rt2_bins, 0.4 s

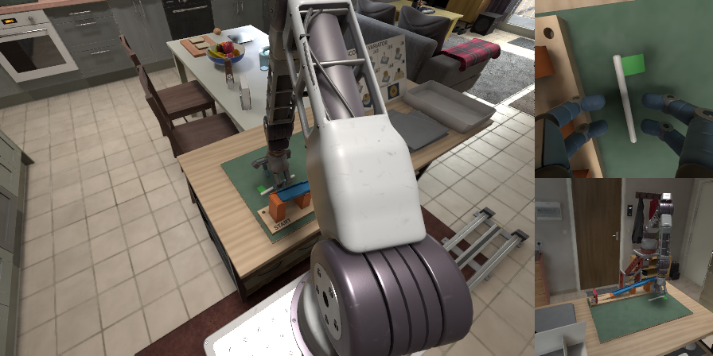R 643 -178 55, 0 0 -100, 100 -8 0, 42, tips 18 -29 131, 18 29 131, -18 29 131, -18 -29 131. Base. Head -31 49. Camera 165 150 744, 56 -34 -76, -52 -85 0

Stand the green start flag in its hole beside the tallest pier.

0 128 129 118 128 128 156 171 128 128 128 128 128 128 128 128 128 128 128 128 128 128 128 128 128
